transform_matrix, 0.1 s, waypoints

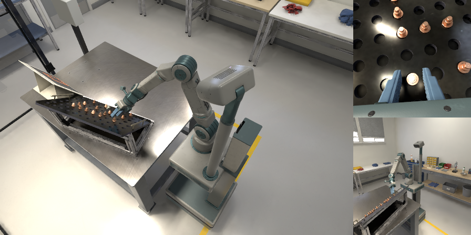R 565 219 243, 44 60 -67, 3 -76 -65, 34. Base. Camera -199 626 1284, 35 -47 -81, -81 -59 -1
matrix: 0.900 0.026 0.435 0.565 -0.267 -0.756 0.597 0.219 0.344 -0.654 -0.674 0.243; gripper: 0.034
base: 0.000 0.000 0.000

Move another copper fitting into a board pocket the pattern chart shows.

matrix: 0.900 0.026 0.434 0.562 -0.267 -0.756 0.598 0.230 0.344 -0.654 -0.674 0.232
